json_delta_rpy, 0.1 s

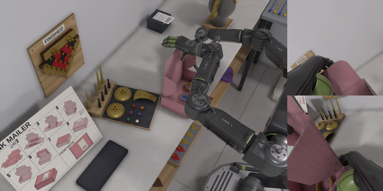R 552 -196 67, -53 62 -58, 84 45 -29, 96, tips 17 -14 123, 21 104 125, 4 106 125, -12 106 122, -28 104 102. L 613 -141 247, 58 -1 -82, -82 2 -58, 96, tips 15 13 123, 21 -106 124, 4 -107 125, -13 -107 122, -27 -101 104. Base. Camera 146 877 1262, 34 -54 -77, -85 -53 0

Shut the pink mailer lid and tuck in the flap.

{"right": {"position": {"x": -0.2, "y": -0.4, "z": 0.1}}, "left": {"position": {"x": 0.0, "y": 0.1, "z": -0.3}}}
